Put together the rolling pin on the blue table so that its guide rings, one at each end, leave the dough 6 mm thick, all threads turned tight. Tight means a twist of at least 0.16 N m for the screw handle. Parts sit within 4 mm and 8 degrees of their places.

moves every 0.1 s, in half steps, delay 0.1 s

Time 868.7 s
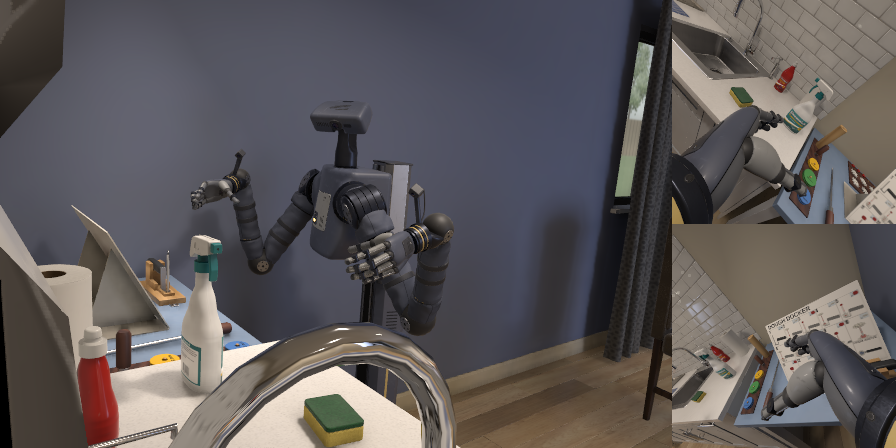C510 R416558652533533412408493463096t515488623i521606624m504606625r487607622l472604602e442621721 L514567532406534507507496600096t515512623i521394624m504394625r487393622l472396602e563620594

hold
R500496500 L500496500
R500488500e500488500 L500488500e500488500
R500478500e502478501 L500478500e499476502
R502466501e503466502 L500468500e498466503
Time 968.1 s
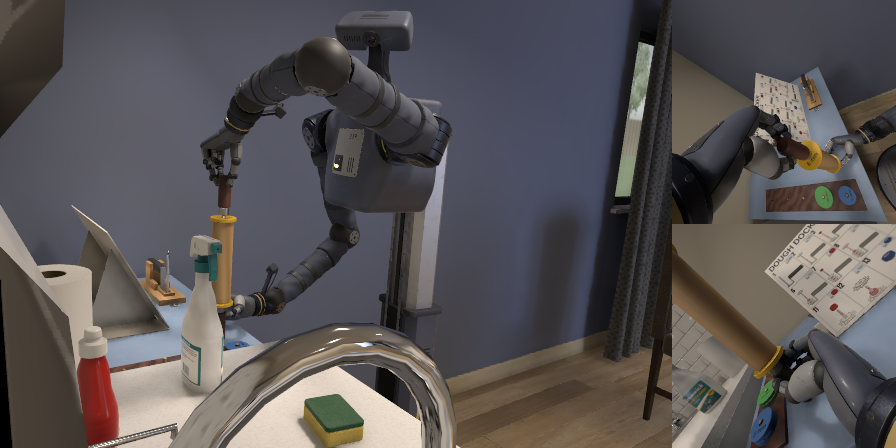C510 R437617571495503400401484504022t515528624i521565626m506566626r489564621l472561609e513580662 L438535570500600500571499429022t515472624i523434625m506436625r490459557l478459552e493477483

L499502502500586500500e470568508
L500502500500594500500r499499499
L500502500500602500500e452552541
L497502501501608498500
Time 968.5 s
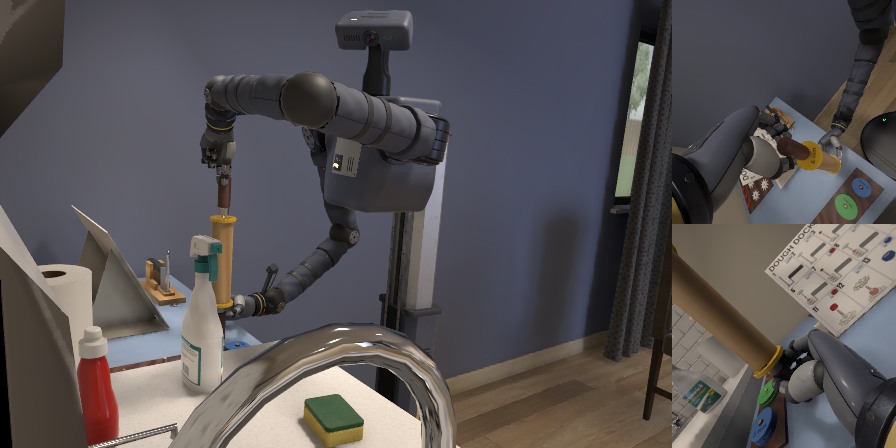C510 R437617571495503400401484504022t515528624i521565626m506566626r489563621l472561609e513580662 L438535570500600499516499401022t515472624i523434625m506436625r490458556l478458551e487491484

R501510503 L497502501500612500500
L499502502500614500500e440514590
L500502500498616499500e448496595
R501508503 L500502500497612501500t500489497i499506499m500505498r500499500e458466594
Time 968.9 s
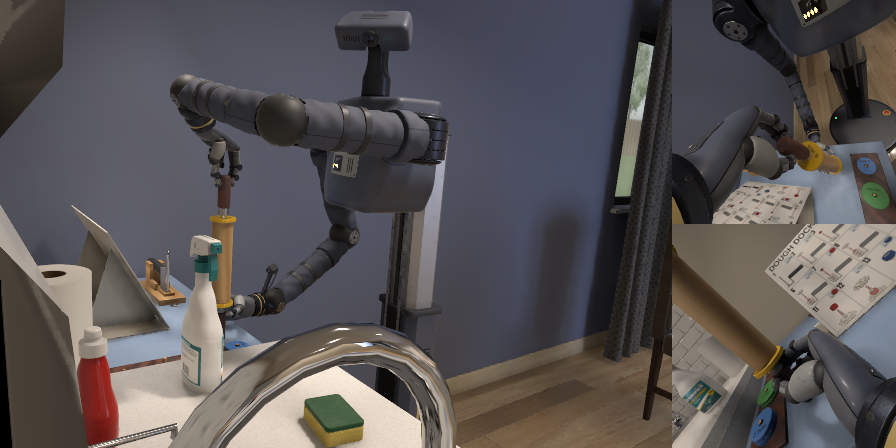C510 R437617571495503400401484504022t515528624i521565626m506566626r489563621l472561609e513580662 L437535570500600501440501420022t515472624i523434625m506436625r490458556l478458551e475498499

L499502502497576501500t500495499i500502499m500502499e477452566
L498502499t500501500i500499500m500499500r500501500
L498502496497470501500t500502500i500498500m500498500r500501500e511486478
L499502495497420501500t500503500i500497500m500497500
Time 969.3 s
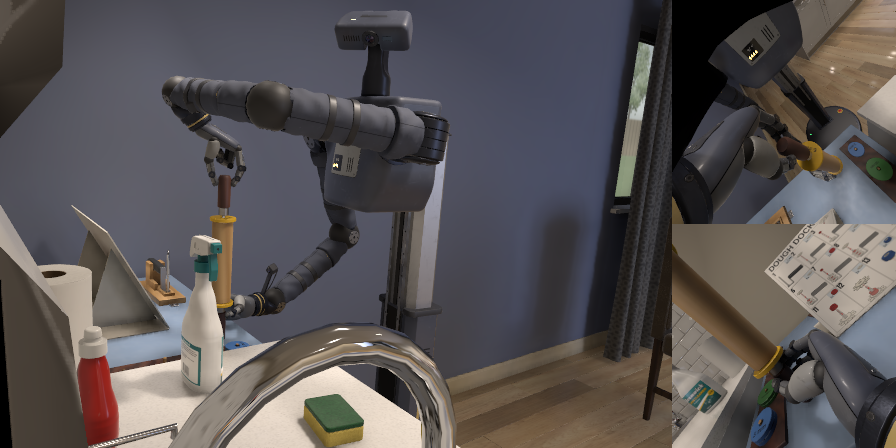C510 R437617571495503400401484504022t515528624i521565626m506566626r489563621l472561609e513580662 L437535571500600501407501464024t515473624i524433625m506435625r490457556l478458551e470492513

L499500495500392500500t500503500i500496500m500496500e548490407
L499500497500386500500t500508500i500492500m500490500r500500503l501502502
R502510501 L501498498500384500500i500494500r500501504l500501503e563470414
L500498500502384501500t500505500r500501508l501502505
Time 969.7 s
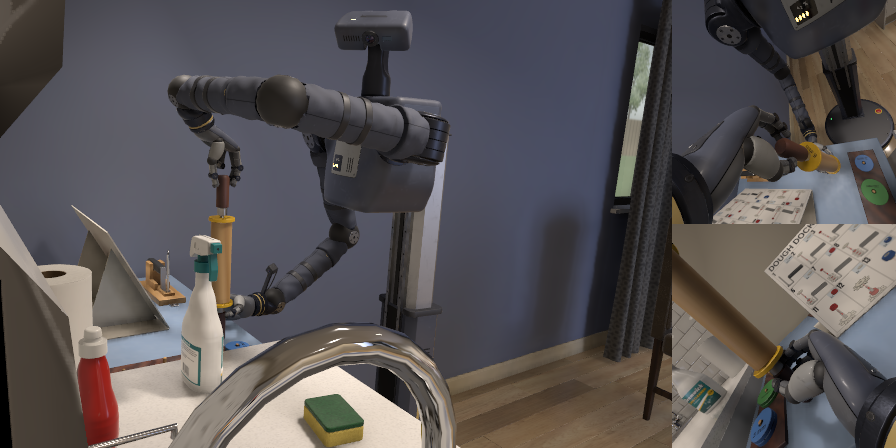C510 R437617571495503400401484504022t515528624i521565626m506566626r489563621l472561609e513580662 L437535570501600499451500413034t515478624i524428625m506430625r490458557l478458551e478490497

Rr500497499 L500498500502390501500r500501506l500501503e564436447
L500498500502400501500i500499500
L499498502501408503500r500500502l501501503e551396500
L499498502501418503500r500500502l501501503
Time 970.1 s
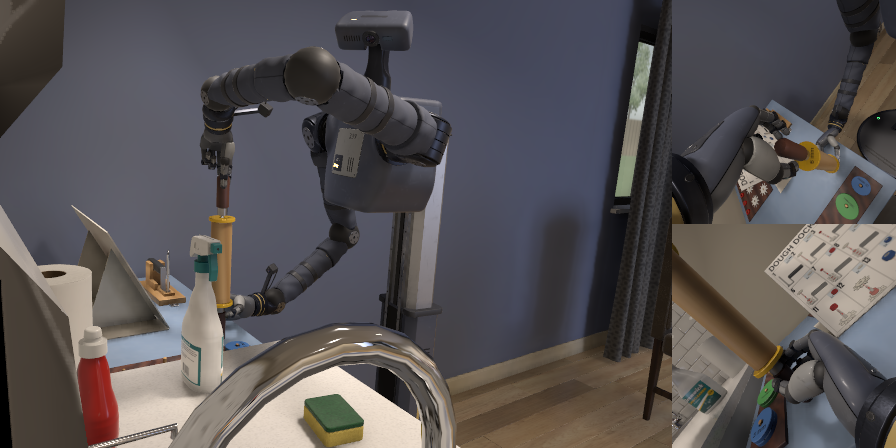C510 R437617571495503400401484504022t515528624i521565626m506566626r489564621l472561609e513580662 L438535570501600499528499404044t515483624i524424625m506424625r490460564l478460556e491477486

L499498502502426501500e539376556
L499498502502430501500l500500502
L499498502500434500500
L500500500500438500500e530400618
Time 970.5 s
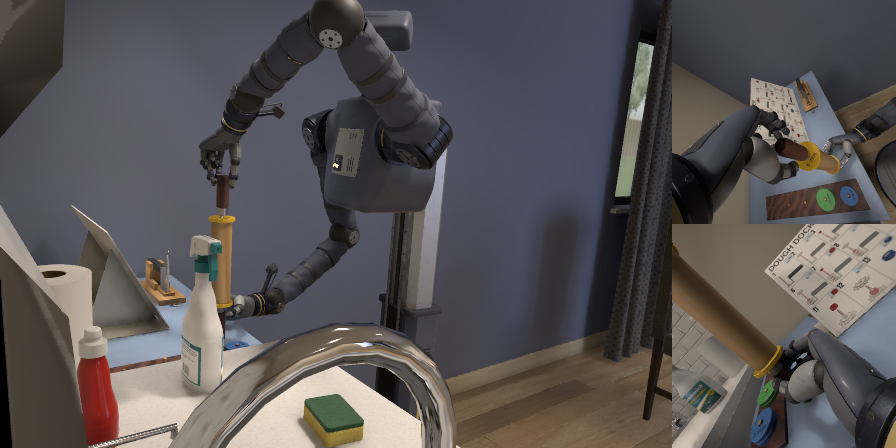C510 R437617571495503400401484504022t515528624i521565626m506566626r489564621l472561609e513580662 L437535570500600500575500434044t515483624i524424625m506424625r490460566l479461559e499452497

L498500499500438500500e519438590
L498500499500428500500e497480547
L498502499500412500500e472512520
L497500498500400500500e451532515
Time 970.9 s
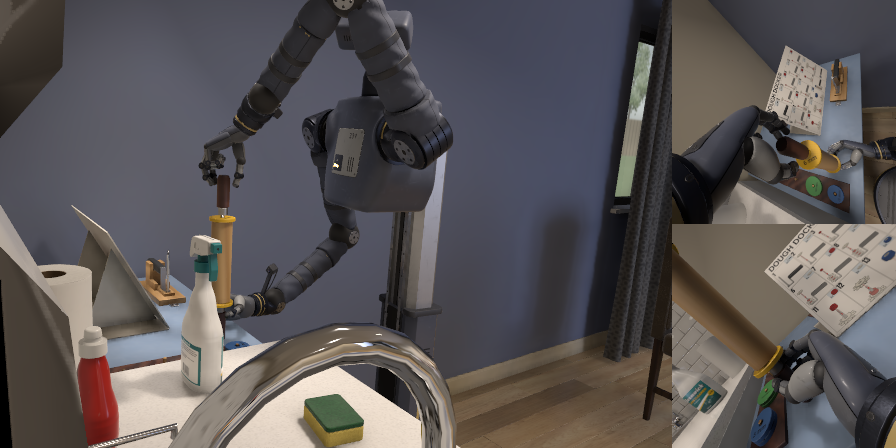C510 R437617571495503400401484504022t515528624i521565626m506566626r489564621l472561609e513580662 L438535570501600500597499476044t515483624i524424625m506424625r490460566l479461560e502438515

L496500500500392500500e439538532
L496500502500386500500e427552536
L500502504500386500500e416574532
L502504501499404497500e427576522
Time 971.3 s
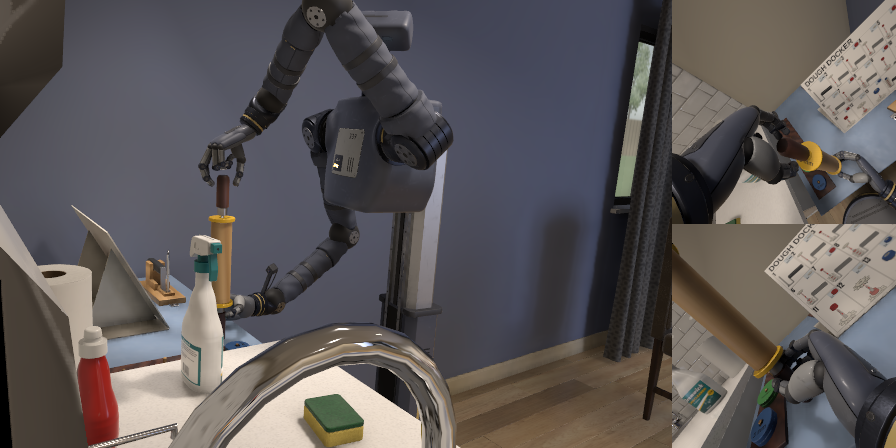C510 R437617571495503400401484504022t515528624i521565626m506566626r489564621l472561609e513580662 L437534570499600500586500551044t515483624i524424625m506424625r490460566l479461560e491446520

L501504498499446497500
L501502498499482497500
R503508502
hold
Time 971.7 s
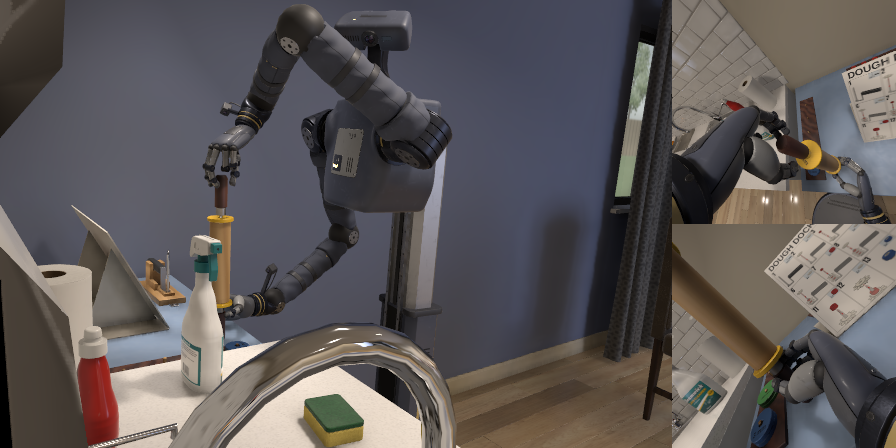C510 R437617571495503400401484504022t515528624i521565626m506566626r489563621l472561609e513580662 L437535570500600500556500583044t515483624i524424625m506424625r490460566l479461560e481455524

hold
L500500500e494512490
L502500501502500501500t500496500i500504500m500504500e492518486
Lt500495500m500505500
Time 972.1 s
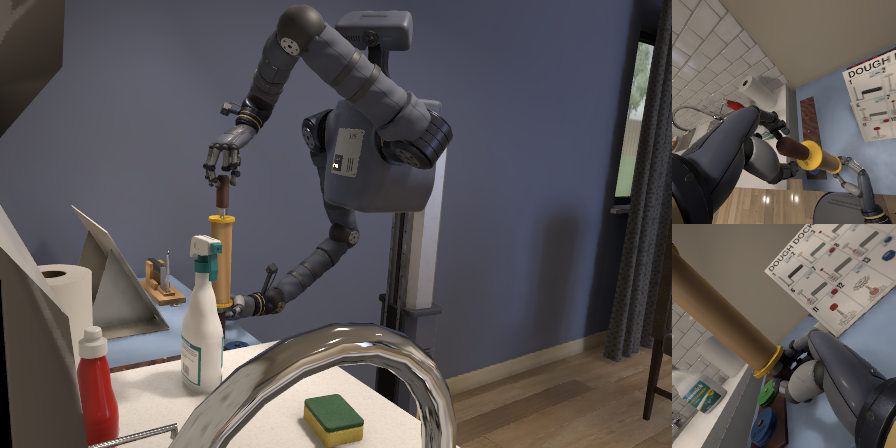C510 R437617571495503400401484504022t515528624i521565626m506566626r489564621l472561609e513580662 L437535570500600500556500583044t515483624i524424625m506424625r490460566l479461560e481456523

Li500504500m500505500
Lt500496500i500504500m501505500
Lt500496500i500504500m501505500
Lt500496500i500504500m500505500
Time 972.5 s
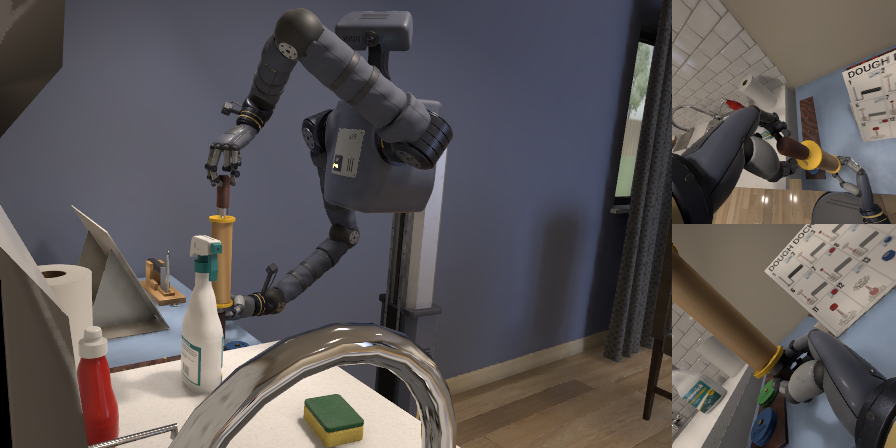C510 R437617571495503400401484504022t515528624i521565626m506566626r489564621l472561609e513580662 L438535570500600500556500583034t515478624i523429625m506430625r490460566l479461560e480457522

Lt500496500i500504500m500505500
Lt500496500i500504500m500505500
Lt500496500i500504500m500501500
Lt500498499i500501500m500502499
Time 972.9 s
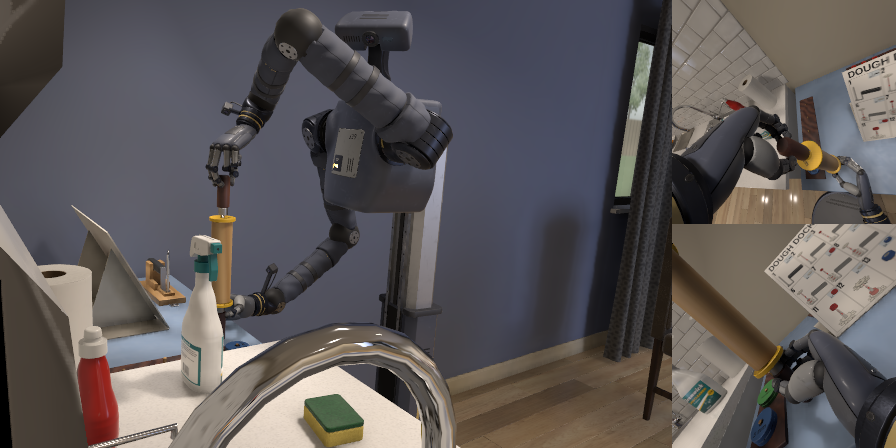C510 R437617571495503400401484504022t515528624i521565626m506566626r489564621l472561609e513580662 L438535570500600500556500583025t515474625i524433625m507435626r490460566l479461560e480457522

Lt501492498i500502499m500504498r500500498l500500498
Lt501487496i499505498m500507497r500500497l501500497
L500500500500508500500t501490498i499504499m500505498e497506489
L500500500501546498500i499505499m499506498r500500497l501499497e492540442
L498500499501588498500r500500497e503558402
L499502495502608501500t499490498l500500498
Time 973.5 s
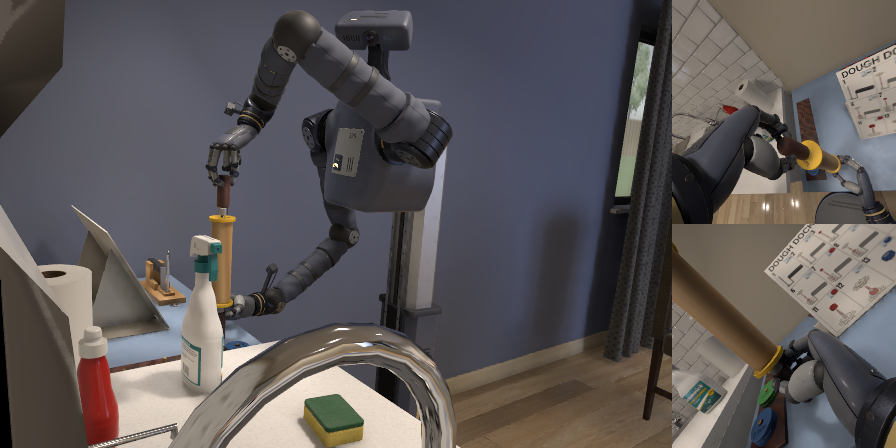C510 R437617571495503400401484504022t515528624i521565626m506566626r489564621l472561609e513580662 L438535571501600500567499574023t516473624i523433625m506436625r490460563l479461557e479461517

L501502494501612503500t499488497i499506499r500500497l500500498
L503500499500612500500t499487496i499507498m500506498l500500498e546536402
L501500503500610500500r500499497l500499498
L499502502502600501500l500499498e543526435
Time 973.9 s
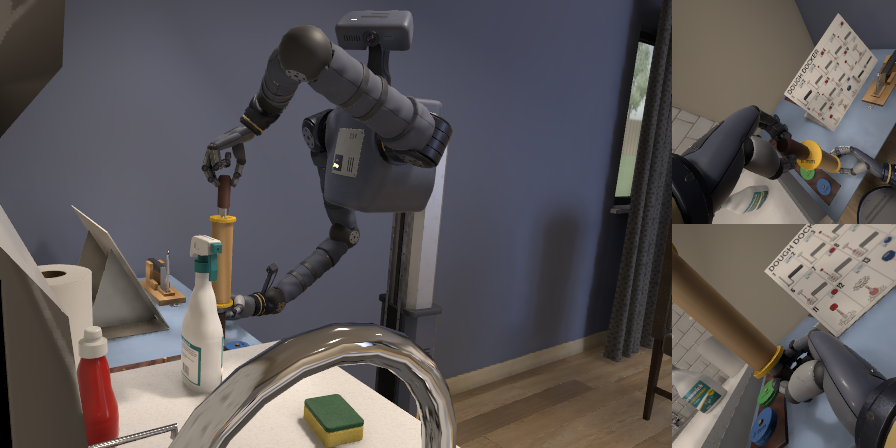C510 R437617571495503400401484504022t515528624i521565626m506566626r489564621l472561609e513580662 L438535570501600500600499504023t515473624i523434625m506436625r490460560l479460554e486470495

L498502499502588501500r500499498e538500460
L498500499502582501500
L498500499503580499500t500487497r500499499l500499499
L496500500503578499500
